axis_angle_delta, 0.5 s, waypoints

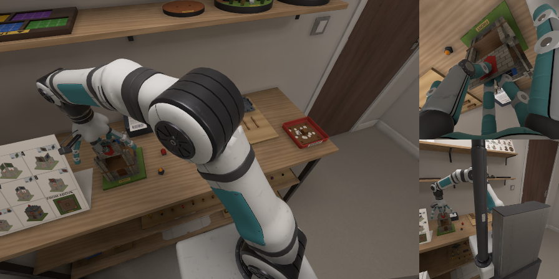R 511 380 200, 6 -1 -100, 100 3 6, 2, tips 0 -8 146, 89 -29 145, 6 7 148, -6 7 147, -89 -29 145. Base. Head -18 49. Camera 16 165 716, 62 -20 -76, -30 -95 0

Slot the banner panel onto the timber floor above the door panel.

position: 0.0 0.0 -0.8; rotation: -0.28 -0.71 -0.65 0.3; gripper: 0.0; thumb: 0.0 0.9 -0.5; index: 0.0 0.0 0.0; middle: -0.9 -0.9 -0.7; ring: 0.8 -0.9 -0.7; little: 0.0 0.0 0.0
base: 0.0 0.0 0.0
head: 0.1 0.0
